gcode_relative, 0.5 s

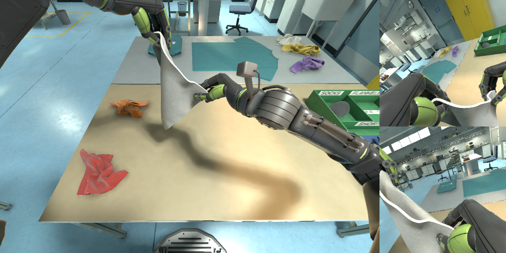R 472 -21 1145, 22 82 -53, 97 -18 13, 0, tips 14 43 122, 16 59 125, 4 58 124, -12 53 121, -28 55 109. L 514 72 1263, 10 -24 -97, -70 67 -24, 0, tips 17 -49 121, 23 -59 127, 3 -53 124, -13 -50 122, -27 -52 109. Base. Head 0 50. Camera 101 0 1441, 64 0 -77, 0 -100 0

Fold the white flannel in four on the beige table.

T1 G91 G1 X4.7 Y-36.1 Z13.5 A-14.8 B0.0 C2.9 S0.0
T2 G91 G1 X-6.2 Y-1.9 Z-21.9 A-2.2 B2.4 C13.0 S0.6
